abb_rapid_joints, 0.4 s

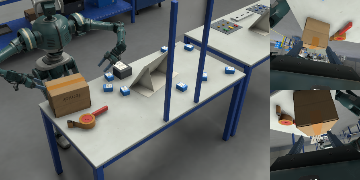R joints 38 77 -31 100 128 -78 -69, 424 -301 258, 10 78 -62, -99 12 0, 80. L joints 77 57 -79 94 131 -67 -71, 467 150 228, -9 -78 -61, 99 -12 0, 80. Torso joints 403. Base. Camera 2114 -851 1468, -63 50 -60, 62 78 -1
T_ROB_R: MoveAbsJ [37.5,76.7,-31.0,99.7,128.4,-77.6,-68.5], vmax, fine, tool0;
T_ROB_R: g_MoveTo 79.8;
T_ROB_L: MoveAbsJ [76.7,56.6,-79.5,93.8,130.9,-66.7,-70.6], vmax, fine, tool0;
T_ROB_L: g_MoveTo 79.8;
Set_torso [403.0];
Set_base [0.0,0.0,0.0];

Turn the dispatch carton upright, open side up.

T_ROB_R: MoveAbsJ [37.7,76.6,-31.1,99.9,128.1,-77.6,-68.3], vmax, fine, tool0;
T_ROB_L: MoveAbsJ [76.5,57.0,-79.4,94.3,130.8,-66.2,-70.3], vmax, fine, tool0;
Set_base [1.2,-16.8,-5.2];
